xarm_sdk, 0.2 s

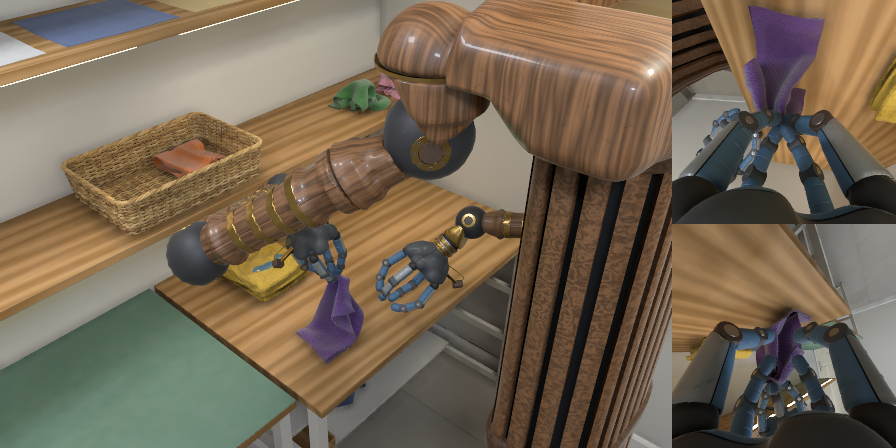R 416 -87 118, 41 63 -67, -16 77 62, 44, tips 0 -32 179, 32 0 179, 0 32 179, -31 0 179. L 537 -1 184, -18 -34 -92, 70 62 -36, 4, tips 0 11 178, 16 -2 181, -1 -12 179, -5 0 177. Base. Camera -402 918 1196, 59 -59 -55, -72 -69 -3
right.set_servo_cartesian([415.6, -87.4, 117.6, 137.0, 24.1, 170.7])
right.set_gripper_position(191)
right.move_thumb(0.0, -31.9, 178.8)
right.move_index(31.5, -0.1, 178.5)
right.move_middle(0.1, 31.5, 178.8)
right.move_ring(-31.5, 0.1, 178.8)
left.set_servo_cartesian([536.6, -1.3, 183.8, -158.7, 7.3, 134.3])
left.set_gripper_position(16)
left.move_thumb(0.0, 11.5, 178.1)
left.move_index(16.4, -2.1, 181.1)
left.move_middle(-0.8, -11.8, 179.1)
left.move_ring(-5.0, -0.3, 176.6)
base.move(0.0, 0.0, 0.0)

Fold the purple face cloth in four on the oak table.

right.set_servo_cartesian([423.8, -73.5, 122.7, 132.3, 18.6, 167.2])
right.set_gripper_position(190)
right.move_thumb(0.0, -32.0, 178.8)
right.move_index(31.7, -0.1, 178.5)
right.move_middle(0.1, 31.7, 178.8)
right.move_ring(-30.9, 0.1, 178.8)
left.set_servo_cartesian([536.5, -1.3, 184.0, -158.7, 7.3, 134.3])
left.set_gripper_position(2)
left.move_thumb(0.0, -19.1, 155.4)
left.move_index(-32.4, -0.1, 141.1)
left.move_middle(-0.1, 31.2, 141.6)
left.move_ring(33.6, 0.3, 141.8)
